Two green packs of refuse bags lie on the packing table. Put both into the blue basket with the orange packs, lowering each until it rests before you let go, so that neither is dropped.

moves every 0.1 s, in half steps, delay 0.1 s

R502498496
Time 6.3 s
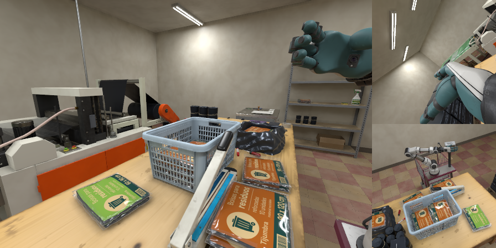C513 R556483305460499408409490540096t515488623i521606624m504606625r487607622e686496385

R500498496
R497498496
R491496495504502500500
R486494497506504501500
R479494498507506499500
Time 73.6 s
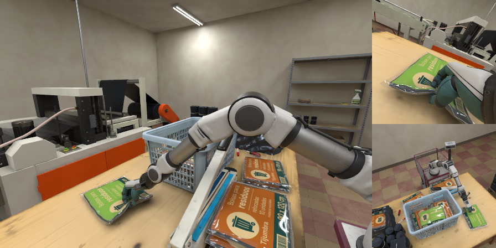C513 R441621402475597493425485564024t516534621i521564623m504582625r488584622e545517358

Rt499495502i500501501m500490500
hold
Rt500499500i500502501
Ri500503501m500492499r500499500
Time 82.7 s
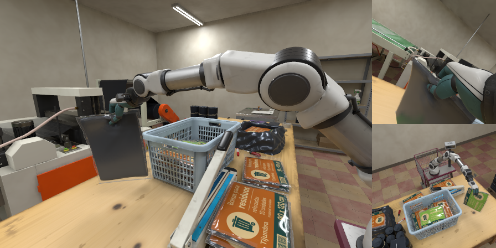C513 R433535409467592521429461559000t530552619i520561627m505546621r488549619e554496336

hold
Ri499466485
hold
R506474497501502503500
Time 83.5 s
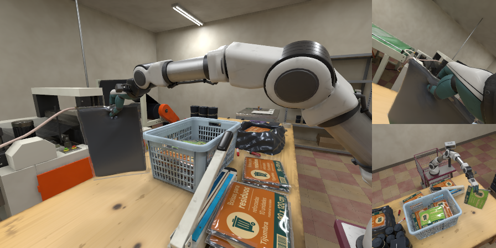C513 R435520408463589527435454560000t529551620i520562628m505548622r488549619e557493331

R522380489514512512500
R526382493512514511500m500496497
R530384498512516511500t494527483
R545394510512518511500t495529482
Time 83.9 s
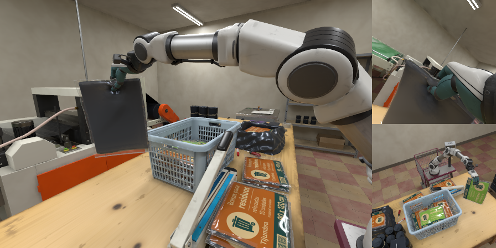C513 R440497407459583538445444562000t526549621i522562628m504549622r488549619e559490325

R560404522511522510500
R577424538508526506500
R587446550504528505500
R593470560502528501500t497532480
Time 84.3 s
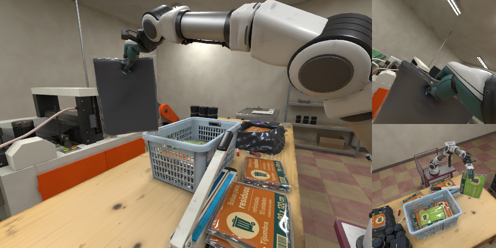C513 R451482413462579548457438566000t523544623i522558627m505549623r488549619e562488322

R596484566501526498500t499538477i496468485m500493496
R595494565499526497500m500493497e509494491
R596496566499526497500
R595496565499526497500i496468485
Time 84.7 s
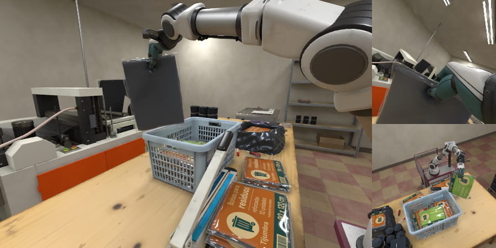C513 R471480427472579554469439573000t522542624i522557627m504548623r488549619e566485320

R596496566499528497500i496467484m501493496
R595496565499528497500t499539476
R594496567499526497500
R596494568499526497500t499539477
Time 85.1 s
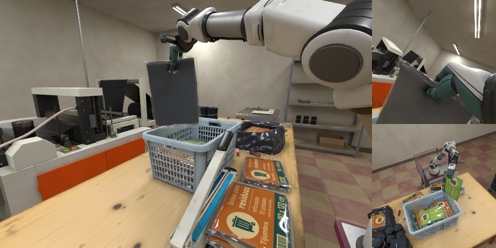C513 R491480441484580558483440578000t523542624i522557627m504548623r488549619e567484320

R594494567499526497500
R590498565499526497500
R592504570501528498500
R580514571501526498500
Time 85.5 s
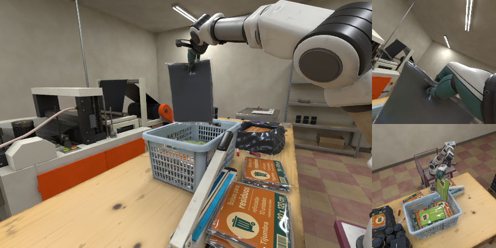C513 R513481457497581559498441581000t525543624i522557627m504546621r488549619e566484327

R571528575501524498500
R557544581504522497500
R539560581505520498500
R520576578505516498500
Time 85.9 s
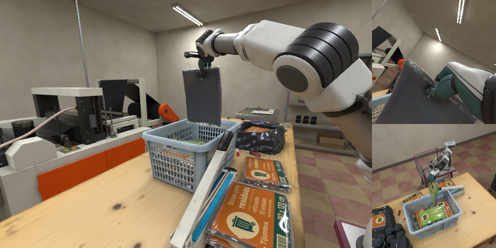C513 R525490474508580560510440579000t523543624i522558628m504547623r488549619e560491337

R504582570507512499500
R491588565507508499500
R484590561507508499500
R482590556505506498500
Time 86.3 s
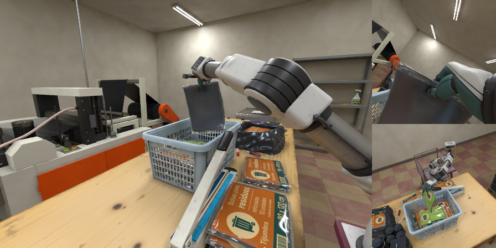C513 R525509489513577563516436575000t521543624i522558628m504550624r488549619e550504347

R477594549503506499500
R473592522495504502500
R467588490485504503500m501491495
R462580460477502506500
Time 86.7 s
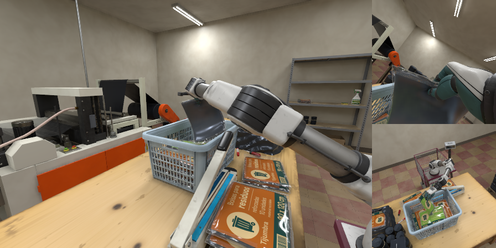C513 R520526496515578560518438576000t520542624i522557627m504551624r488549619e545514353

R463568445473500509500t502539476
R465564437471500508500
R467564438469500507500
R467570442469500507500e501496494
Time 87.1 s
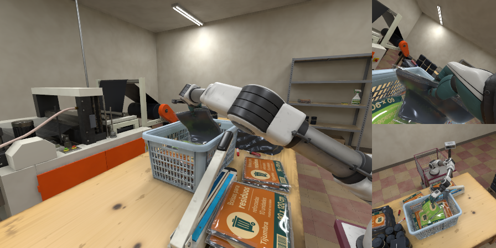C513 R513542485511589545521454586000t520543624i522558628m504551625r488549619e544514350

R472568449471500508500
R477572458471500508500t501537478i496467485
R482572466471500508500
R484574474474500507500t500539477i496466484
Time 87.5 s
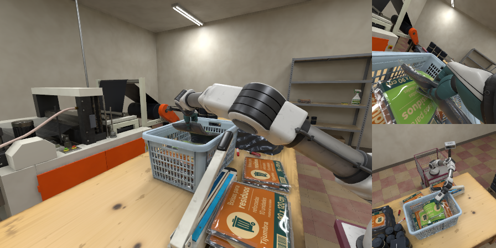C513 R506560474506597523524476594000t522543624i522558628m504549623r488549619e545513350

R487574477477500506500
R490576481477500506500
R491572482477500506500t499539476
R493560487482500504500
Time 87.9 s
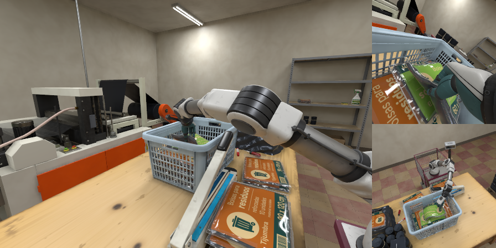C513 R503575470502600509524490597000t523543624i522558628m504546622r488549619e545514353

R497550496489500503500
R500538500495500502500t498535481i497469486m500497499r500500501
R502526501t496527487i497473489m500499500r500501501
R500516500497500501500t495520492i498478492m500502501r500502501
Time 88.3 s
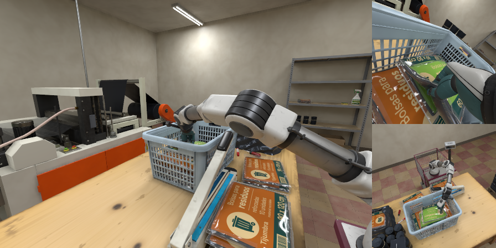C513 R502585469501600502524498597000t523543624i521558628m504545622r488549620e544517357

R501504498t495520492r500501501
Rt496525489i497477491m500499500
Rt498530486i495476490m500497499r500499500
Rt499534483i496473489m500496498r500498499
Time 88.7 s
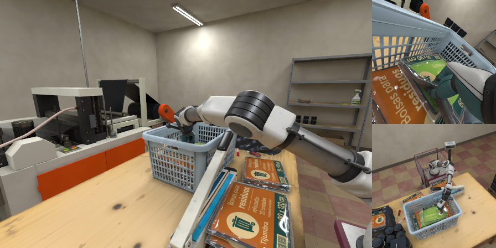C513 R502586469501600501524498597000t520541625i519556627m504548623r488550621e544518358

Rt500535481i500472487m501495497r500498499
R501498498t501538478i498470486m501494496r500498499
Rt501542475i496468484m501494497r501498499
hold
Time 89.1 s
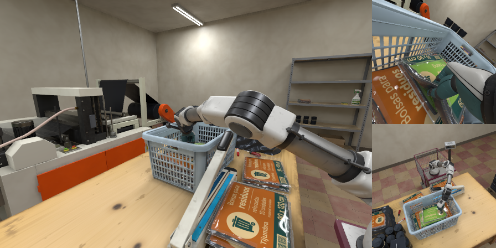C513 R502586469501600501524498597000t522541625i522556627m505545622r488548619e544518358

hold
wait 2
R500498496t499540476i496468485m499497498r500501501
R499496493t495522491i498485495m499511504r498514505
R499496493t492480503i500521502m498540507r498534507
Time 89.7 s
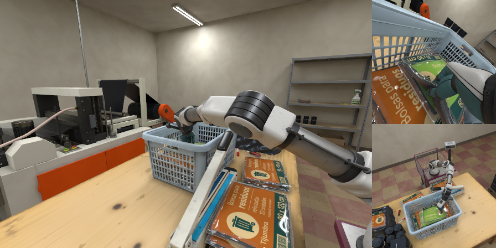C513 R502586469501600501524498597000t523542625i522557627m505544622r489547619e544518358

R499496493t493449499i499541499m500552504r499551501
R502496492t495443496i499548495m500546499r501542498
R502496492497500501500t497453490i498540490m501530495
R501496494i499526490m500515496r500510498
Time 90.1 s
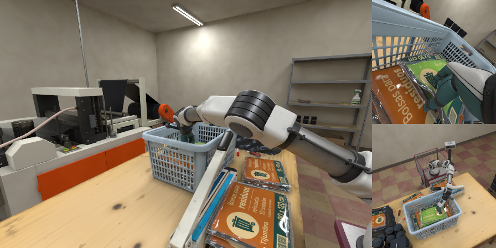C513 R502586468501600501524499597092t516492624i521600626m504599627r488601623e544517357

R499494493t500498499i500506498m500508498
R499494493t501508503i501494503m500504499
R499494493t501509504i501490505m500503500
R499496493m500501500
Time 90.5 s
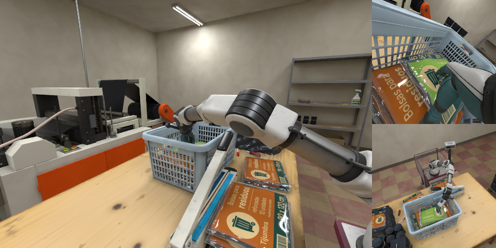C513 R502586466500600500524500597096t515484622i521610622m504609624r487607622e544517356

R499494493499500502500
R499494493m500498501
R501494494m500497501
R500494491498500499500m500497501
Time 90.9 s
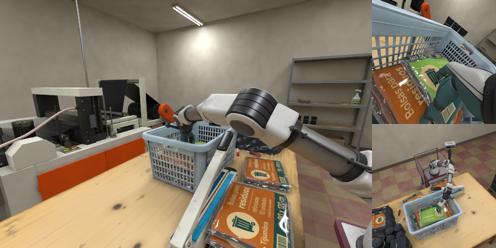C513 R502585466500600500524500597096t515487623i521606624m504610624r487607622e544516356

R500494491
R500494491
R499494493
hold
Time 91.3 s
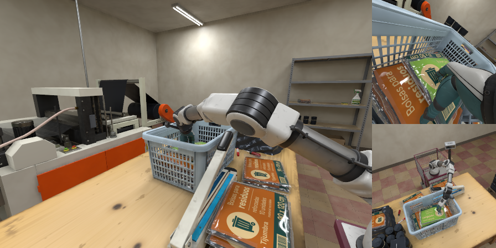C513 R501585464500600499524501597096t515488623i521606624m504607625r487607622e544515355

R500494496
R500484496
R501470494
R501446494502498501500
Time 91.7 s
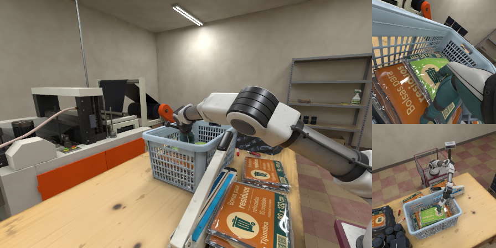C513 R501583464500600499524501597096t515488623i521606624m504607625r487607622e545514355

R502426492504498500500e507480486
R505404494511500497500
R508394493516500495500
R509388496518500496500
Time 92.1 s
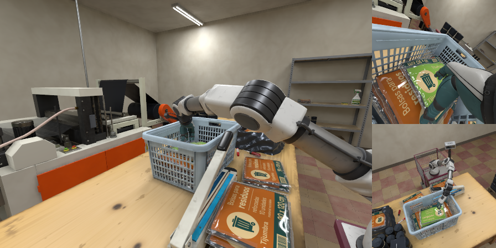C513 R502568463501600504524496597096t515488623i521606624m504607625r487607622e547509350

R507390495518500496500
R509388496520500497500
R510392494518500496500
R510388494519500494500
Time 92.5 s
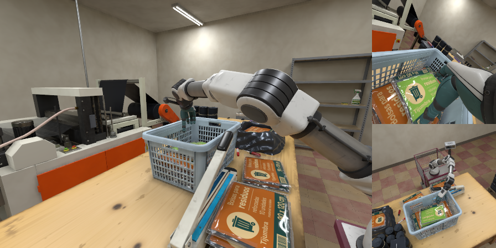C513 R503549463504599515523485596096t515488623i521606624m504607625r487607622e549505347

R507394495519500494500
R507410495515500497500
R506432497513500498500
R504462497
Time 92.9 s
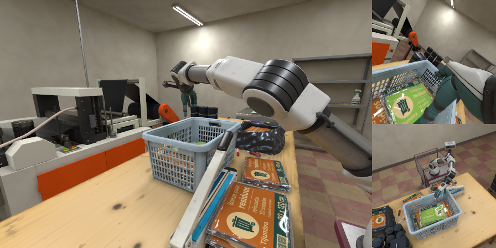C513 R505526463507596528523471593096t515488623i521606624m504607625r487607622e552500344

R502486496
hold
hold
hold
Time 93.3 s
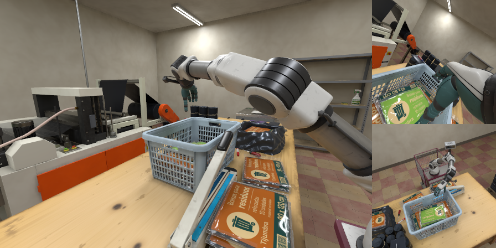C513 R505523463508595530522469592096t515488623i521606624m504607625r487607622e552500344

hold
hold
hold
hold
